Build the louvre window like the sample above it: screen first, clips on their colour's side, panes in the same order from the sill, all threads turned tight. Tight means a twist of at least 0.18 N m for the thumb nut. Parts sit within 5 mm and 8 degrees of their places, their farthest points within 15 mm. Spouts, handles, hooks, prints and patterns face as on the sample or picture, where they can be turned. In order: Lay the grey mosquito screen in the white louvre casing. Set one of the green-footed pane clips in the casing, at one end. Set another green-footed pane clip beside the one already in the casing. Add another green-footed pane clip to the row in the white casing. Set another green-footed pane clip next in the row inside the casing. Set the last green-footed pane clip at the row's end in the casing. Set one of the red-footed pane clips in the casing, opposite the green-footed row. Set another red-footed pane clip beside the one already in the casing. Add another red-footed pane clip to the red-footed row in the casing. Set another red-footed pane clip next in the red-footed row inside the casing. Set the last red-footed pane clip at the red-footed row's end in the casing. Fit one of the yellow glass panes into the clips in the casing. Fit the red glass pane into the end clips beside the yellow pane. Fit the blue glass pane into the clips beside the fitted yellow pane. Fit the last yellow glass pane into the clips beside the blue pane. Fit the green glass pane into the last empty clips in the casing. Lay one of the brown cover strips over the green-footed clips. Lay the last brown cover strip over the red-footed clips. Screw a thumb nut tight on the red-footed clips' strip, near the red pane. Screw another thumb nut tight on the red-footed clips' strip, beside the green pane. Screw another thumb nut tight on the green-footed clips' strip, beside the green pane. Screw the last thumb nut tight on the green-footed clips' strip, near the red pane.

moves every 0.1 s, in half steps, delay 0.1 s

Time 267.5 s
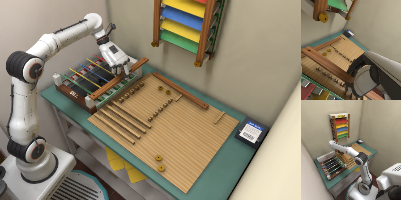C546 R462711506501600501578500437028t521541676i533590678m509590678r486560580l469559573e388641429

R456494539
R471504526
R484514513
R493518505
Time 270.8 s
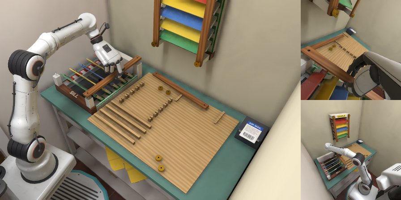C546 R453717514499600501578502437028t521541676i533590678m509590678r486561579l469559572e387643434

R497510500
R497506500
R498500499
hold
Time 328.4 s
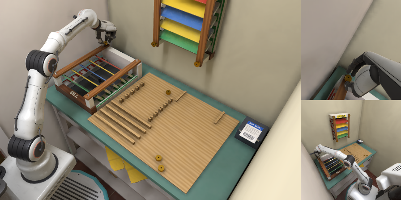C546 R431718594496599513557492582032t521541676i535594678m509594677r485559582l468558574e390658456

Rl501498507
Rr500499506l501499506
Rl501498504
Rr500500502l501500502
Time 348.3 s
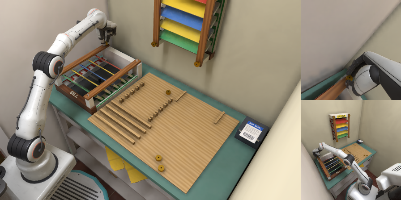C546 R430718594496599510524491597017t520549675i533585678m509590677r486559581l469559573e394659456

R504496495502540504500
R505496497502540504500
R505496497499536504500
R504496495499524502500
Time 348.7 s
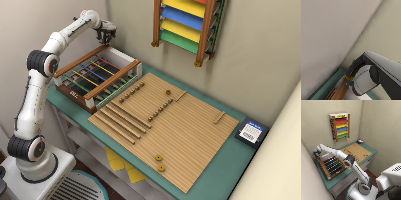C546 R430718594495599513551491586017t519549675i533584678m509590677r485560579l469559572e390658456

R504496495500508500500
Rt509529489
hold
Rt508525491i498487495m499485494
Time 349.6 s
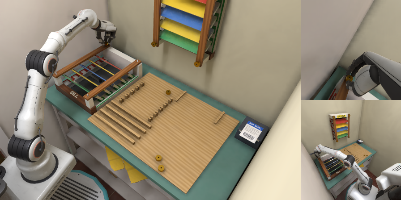C546 R431718594496599513556491582021t518547675i534586678m509592678r485560579l469559572e390658456

Rt500495500i500505500m500504500r500500501l500500501
Rt502492501i500510500m500507500r501496504l500499502
Rt503493501i500511500m500505500r500497509l501497507
Ri500505500m500501500r500499506l502496507
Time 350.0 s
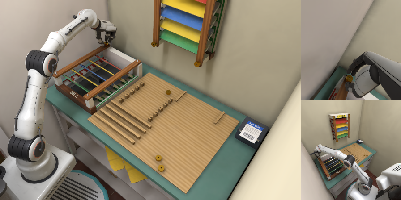C546 R431718594496599513556492582036t519540676i533596678m509598678r486557584l469558575e390658456

Rt502498501m500497500r500500504l501498507
Rr500500503l500501504
Ri500499500l500501504
Rr500500503
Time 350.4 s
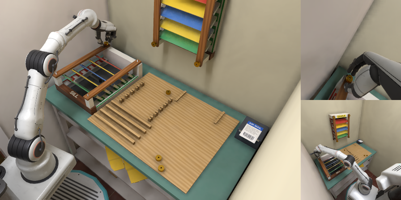C546 R430718594495599513556492582037t521538677i533596678m509596678r486557590l469557582e390658456

Rr500500503
Rr500500503l501499501
R500498497498490499500
R500498497500476497500r500500502
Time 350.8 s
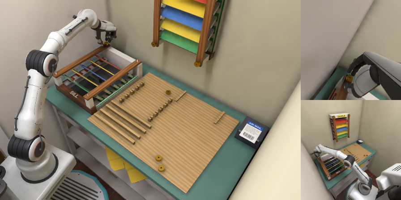C546 R430718594496599513555492583037t521538677i533596678m509596678r486557593l470556584e390658456

R501498498500468497500r500500501
R501498498500466497500
R501498498500468497500
R501498498500468497500
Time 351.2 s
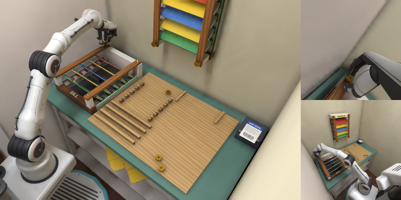C546 R430718594496599510531491595037t521538677i533596678m509596678r486557594l470556585e393659457

R501496498501466496500
R500498497500468497500
R501498498500468497500
R501498498500468497500
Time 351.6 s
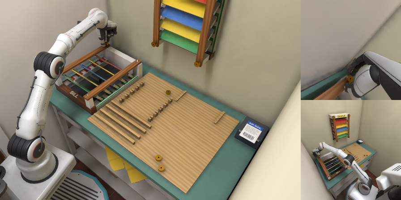C546 R430718594497600509509491599037t521538677i533596678m509596678r486557594l470556585e396662458

R501500498498468499500
R501498498498468499500
R501498498500468497500
R498498499500468497500
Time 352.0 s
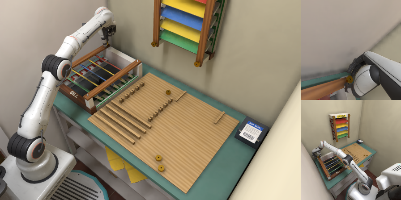C546 R430718594498600508481492598037t521538677i533596678m509596678r486557594l470556585e402671464

R498500499500480500500
hold
R501498496499500502500
hold
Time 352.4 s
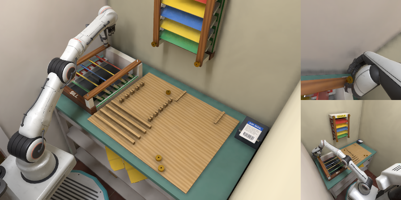C546 R430718594498600507472492596037t521538677i533596678m509596678r486557594l470556585e404676467

R500498497500500500500
hold
hold
R504498495
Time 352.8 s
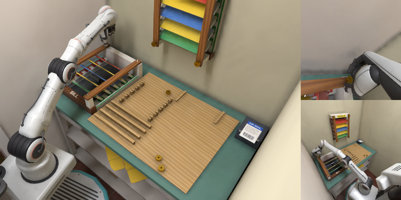C546 R430718594498600507472493596037t521538677i533596678m509596678r486557594l470556585e404676467

R509500492500502500500t500502500m500498500
R509498492t500506500i500496500m500495500
Rm500495500
Rt500505500i500496500m500495500
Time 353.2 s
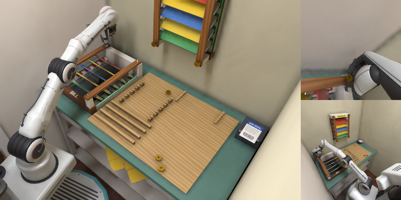C546 R432718593498600507473493596029t521542677i533593678m509592678r486557594l470556585e404675466

R498500499t500505500i500496501m500498500
Rt500505500m500500499
Rt500505500i500495500
Rt500500499i500493500
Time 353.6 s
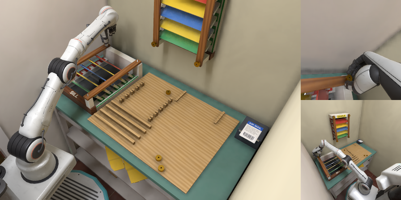C546 R432718594498600507473493596023t521546677i533589679m509591678r486557594l470556585e404675466

Rt500504499i500496499m500498500
Rt502518494i499491496m500491497r500500497l500500497
R500498497500502500500t503528491i498488495m500487496r500500496l501500496
R500498497500514500500r500500496l501501496
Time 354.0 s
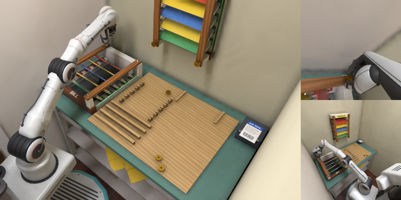C546 R431718594498600507473493596019t521548676i534586678m509589677r486557592l470556583e404675466

R500496497502528501500t503526491m499489496r500500496l501501496
R500496497502536501500t504528490i497487496m499488495r500500496
R501496498503538503500t506530489m499486494r500501496l501501497
R503496497503540503500t508533487i497485495m500484493r500501496l500501497
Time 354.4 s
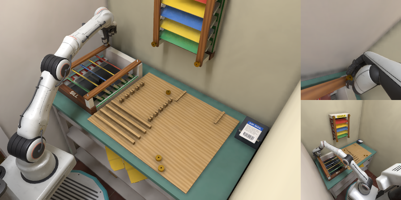C546 R431718593497600508498492600017t518549676i534585678m508589678r486557586l470557578e399665460

R503496497503540503500t509536485i497485494m500483492r500501496l500501497
R504496498503538503500i497484494r499501496l500501497
R504496498503538503500t511535486r499501497l500501497
R505496497502540504500r499501497
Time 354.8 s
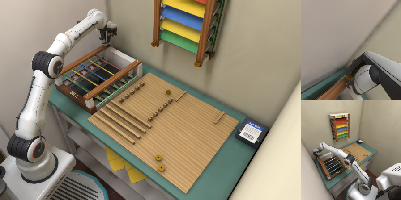C546 R431718594497599511527490596017t516550676i535584677m510591678r486558582l469558574e394659456

R505494497502540504500
R503496497502540504500t514535486m498480492r500502499l500501499
R503494497501540506500
R503494497499528504500t517535486m498479491r500502499
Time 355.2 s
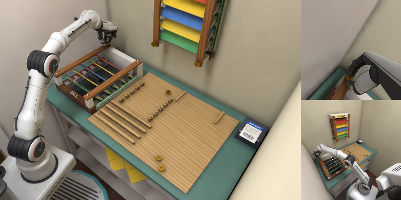C546 R431718594495599513553491584016t514550675i535583677m509592678r486560580l469560572e391658456

hold
Rt519535486i496487495
hold
R501496496t517530489i497489496m499482492
Rt507513496i498495498m499492497
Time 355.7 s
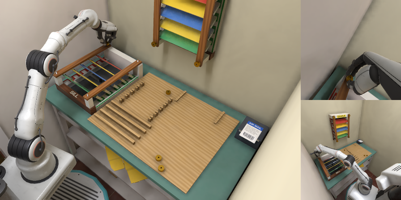C546 R432718594496599513556492582016t514550676i535583677m509592678r486561579l469560572e390658456

Rt496499500i500501500m500499500
Rt490495500i501505501m500501500
Rt491495500i502506501m500501499
Rt496496500i501505501m500502500
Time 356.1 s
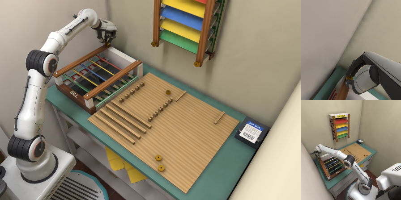C546 R431717594496599513557492582017t518550676i534582676m509594679r486561579l469560572e390658456

Rt499494500i501507501m500504500r500500501l500500501
Rt503490501i500512501m500508500r500496504l500500504
Rt505491501i500513501m500505499r500497509l501497507
Rt505495501i499507501m500501500r500499506l501496508
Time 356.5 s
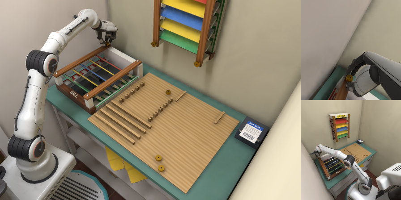C546 R432718593496599513557492582035t516541676i535593677m509600678r486558582l468560575e390658456

Rt504498500i499501500m500497500r500500504l501497506
Ri499498500m500495500r500500503l500500502
Rl501500503
Rr500500503
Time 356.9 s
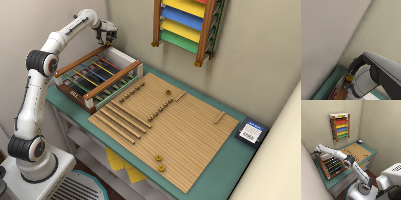C546 R432718593496599513557492582039t521538676i534596678m509598678r486558588l469556581e390658456

Rr500500503
Rr500500503l501500501
R500482497
R501464496t500498500i500502500m500502500r500500502
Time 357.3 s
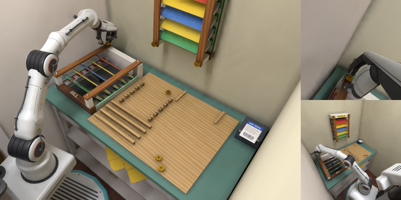C546 R432718593495599513557492582037t521537676i534596678m509596678r486557593l470556584e390658456

R507460472t500497500
R518474440m500502500
R529484413498502499500
R537492404
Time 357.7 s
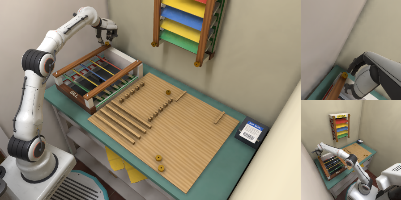C546 R434711585496599513558492581042t521535676i534598678m509598678r486557594l470556584e390653451

R542498403
R548502405497502500500
R556502406496502499500
R559504411
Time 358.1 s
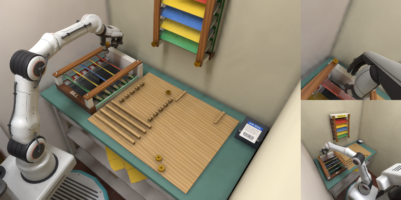C546 R444711564497599513559492581042t521535676i534598678m509598678r486557594l470556584e389643434

R563506412496502499500
R567508418494502498500
R571508421
R573510425497502497500
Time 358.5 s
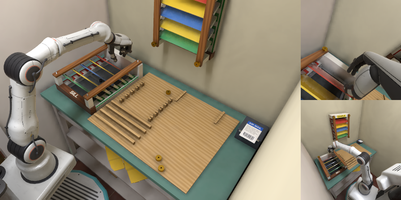C546 R461713544498599510559493580042t521534676i534598678m509598678r486557594l470556584e389639423

R579514428497502497500
R578516435497502497500
R583518439497502497500
R586520441497502497500
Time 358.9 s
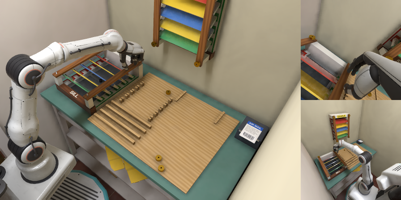C546 R479717529500600509560493580042t521534676i534598678m509598678r486557594l470556584e394639420

R587522447497502497500
R590524452497502497500
R594526457497502497500
R593528462497502497500
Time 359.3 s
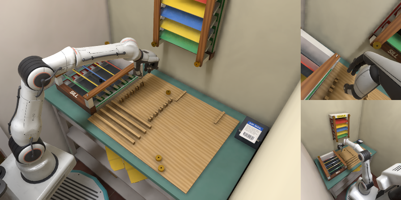C546 R497722520501600507561494579042t521534676i534598678m509598678r486557594l470556584e400642422

R592532466498502496500
R594534470498502496500
R589534477
R574532485500502497500
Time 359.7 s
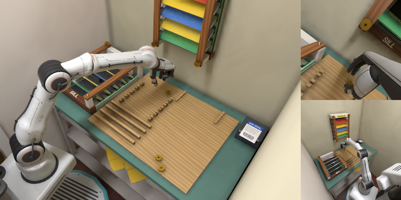C546 R520730513502600505561495579042t521534676i534598678m509598678r486557594l470556584e417651426

R555534493
R534534496
R516528500
R503520500
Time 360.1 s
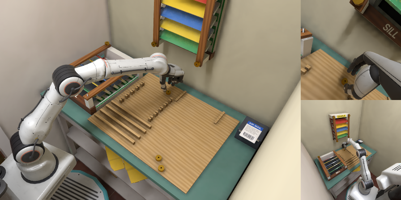C546 R529737512502600504562495579042t521534676i534598678m509598678r486557594l470556584e424657428

R497510500
hold
hold
hold
hold
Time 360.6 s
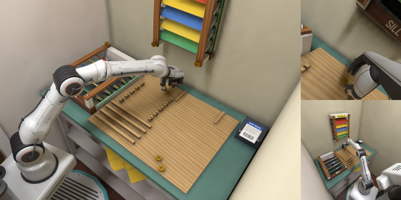C546 R530740512503600505562494578042t521534676i534598678m509598678r486557594l470556584e424657428

R497498500
R494498501
hold
hold
hold
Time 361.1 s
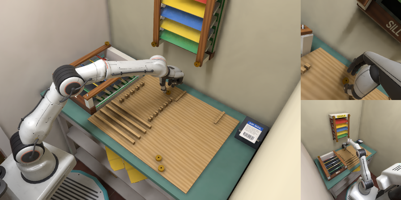C546 R529740512503600505562494578042t521534676i534598678m509598678r486557594l470556584e424657428

R500512497500504500500
R500526497500508500500
R500532497
R498528499
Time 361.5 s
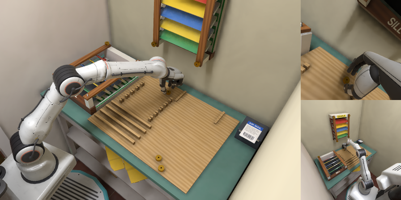C546 R529744512503600504565495576042t521534676i534598678m509598678r486557594l470556584e424657429

R498522499
R498518499
hold
R497504497
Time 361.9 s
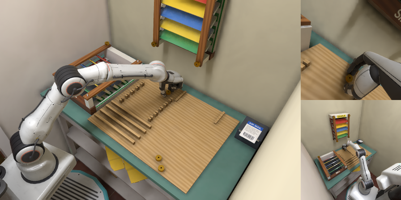C546 R530748512503600505565494576043t521534676i534598678m509598678r486557594l470556584e425658429

Rt500500501
hold
Rt500502501i500497500m500497500
R498500499t500503500i500498500m500498500r500500499
R497498500t501508498i499496499m500496499r500500497l500500498
Rt501515497i499493499m500493498r500500496l500500496
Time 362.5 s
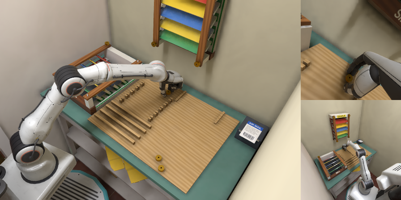C546 R529748512503600504565495576039t521536677i534596678m509596678r486557594l470556584e425658429

R497496497t502518495i499491498m499491497r500500496l501500496
Rr500500496l501501496
R498496499t500510497i499495499m500493498r500500496l501501497
Rt499506499i500496499r500500496l501501497
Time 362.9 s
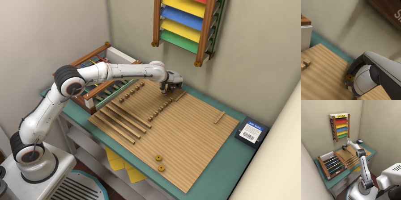C546 R529748512503600504565495576020t523549674i533589677m508591676r486557588l470557579e425658429

Rt499503500i500498500m500495499r499501496l500501497
Rt499505499i500498500m500495499r499501496l500501497
Rt499507498m500495499r500501496l500501497
Ri500497500r500501497l500501497
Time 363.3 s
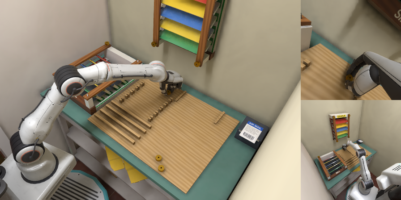C546 R529748512503600504565495576021t522547675i533588677m509590677r486558584l470558576e425658429

Rt500508498m500494498r500501497
R498494499r499502498
R498476499
R493454499i499497499m499493498r499502499
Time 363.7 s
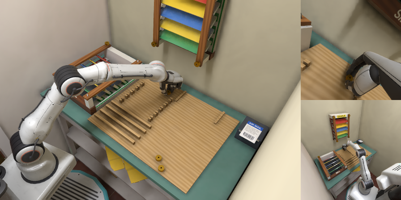C546 R529748512503600504565495576020t522547675i534587677m509590677r486559580l469559573e425658429

R474434500500494500500t500509498
R453426501500490500500
R430430500500488500500t500512497i499496499m500493498
R411436502500486500500t500514496i499495498m500492497
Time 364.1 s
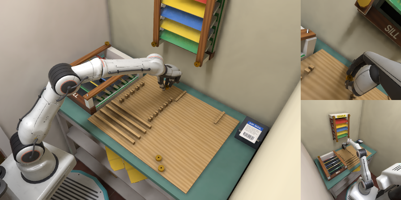C546 R524735512503600505562494578020t522547675i533587677m508590677r485560580l469559573e420653427

R402448503499486502500m500491497
R398456505499484502500t500515495i500494498m500490496
R397462504499482502500t501515496
R393466506497482503500
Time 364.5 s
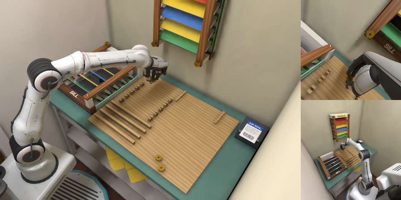C546 R504724513504600505553493585019t522548675i533586677m509590678r485560580l469559573e405643421

R391468504497482503500
R391472504497480503500
R390474506499480504500
R393478506500480503500
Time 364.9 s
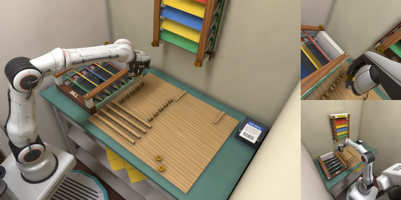C546 R480717514503600505541494591019t522548676i534586677m509589678r485560580l469559573e391637414

R393480506500480503500
R391482504499480504500
R390484506499478504500
R391486507499478502500
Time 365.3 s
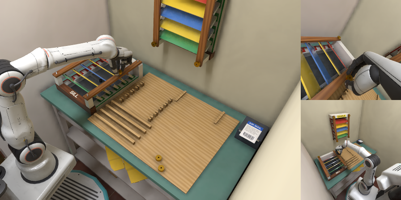C546 R454712515502600505525495597019t523548676i534586677m509589678r485560580l469559573e378634404

R390488509500480503500
R388488507499480504500
R388490507499480504500
R391492507500480503500
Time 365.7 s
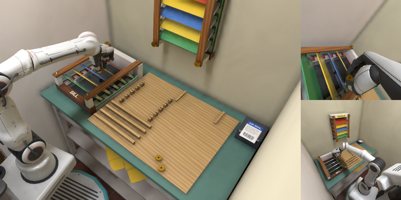C546 R433710516501600505511495599019t523548676i534586677m509589678r485560580l469559573e372634398

R390494506500482503500
R390494506500482503500
R388494507500482503500
R391496507500482503500
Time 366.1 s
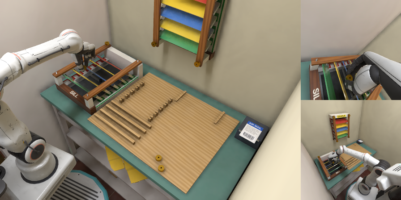C546 R405709518501600505496495600019t523548676i534586677m509589678r485560580l469559573e368635388

R391498507500484503500
R396502508500486503500
R404502507502488504500
R418506506500490503500
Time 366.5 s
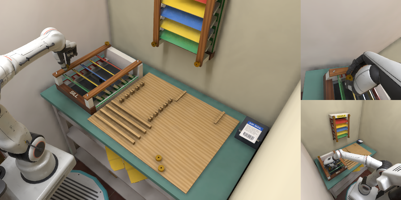C546 R382709519500600505485495599019t523548676i534586677m509589678r485560580l469559573e370635384

R443512503500492503500
R465518502
R483520502
R496520499500498503500
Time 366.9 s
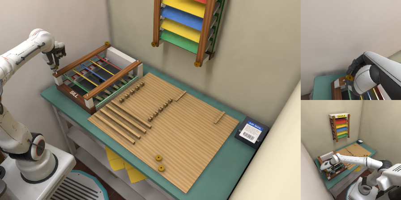C546 R371712520499600505480495598019t523548676i534586677m509589678r485560580l469559573e371635384

hold
R501502498
hold
hold
